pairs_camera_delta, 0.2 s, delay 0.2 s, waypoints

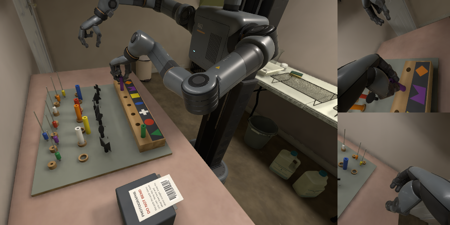R -391 -347 875, -10 79 60, -94 13 -33, 34, tips 16 21 123, 26 72 124, 6 73 125, -13 40 67. L -221 -159 811, -13 79 60, 93 31 -20, 5, tips 16 -34 123, 24 -53 124, 6 -58 125, -14 -43 56. Base. Camera 1315, 10 -79 -60

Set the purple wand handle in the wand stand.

R: position x=+0 y=+0 z=-1 grip=+1 thumb thumb_x=+1 thumb_y=-1 thumb_z=+1 index index_x=+0 index_y=+0 index_z=+0 middle middle_x=+0 middle_y=+0 middle_z=+0 ring ring_x=+0 ring_y=+0 ring_z=+1 | L: position x=-1 y=+4 z=+4 rotation rx=+0.7 ry=-0.2 rz=+0.3 grip=-5 thumb thumb_x=+6 thumb_y=-37 thumb_z=-19 index index_x=-2 index_y=+19 index_z=-10 middle middle_x=+0 middle_y=+21 middle_z=-12 ring ring_x=+0 ring_y=+0 ring_z=+1 | base forward=+0 left=+0 turn_left=+0.0
